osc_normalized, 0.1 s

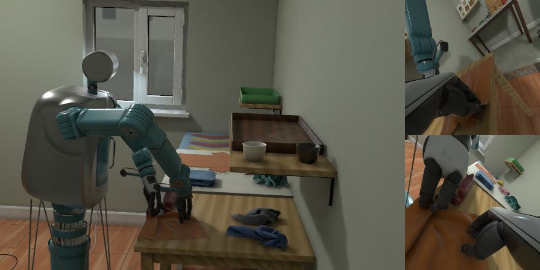R 487 -159 15, 0 0 -100, 22 98 0, 25, tips 15 27 124, 21 67 125, 4 67 125. L 369 -144 28, 8 -12 -99, -56 82 -14, 0, tips 13 -38 125, 21 -49 125, 4 -50 126. Base. Camera 613 -1930 710, -4 98 -21, 100 4 4

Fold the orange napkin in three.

[0.000, 0.000, 0.000, 0.000, 0.000, 0.000, 0.46, 0.000, 0.000, 0.000, 0.000, 0.000, 0.000, 0.000, 0.000, 0.000, 0.000, 0.000, 0.000, 0.000, 0.000, 0.000, 1.00, -0.006, 0.006, 0.007, 0.000, 0.000, 0.000, 0.000, 0.000, 0.000, 0.000, 0.000, 0.000]
